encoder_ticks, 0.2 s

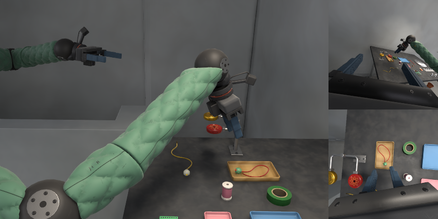R joints 72 16 -54 75 -130 94 32, 1005 -25 972, 38 8 -92, 22 -98 0, 36. L joints -21 76 26 142 31 -28 -123, 622 367 1098, 91 -40 -7, -39 -91 10, 110. Torso joints 578. Camera 767 -807 1358, 5 92 -38, 100 -5 0
2871,2236,1432,2902,574,3116,2411,36,1809,2909,2346,3667,2405,1730,651,110,578

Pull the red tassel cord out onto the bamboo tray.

2881,2237,1435,2908,583,3130,2415,36,1810,2909,2346,3667,2406,1730,651,110,578
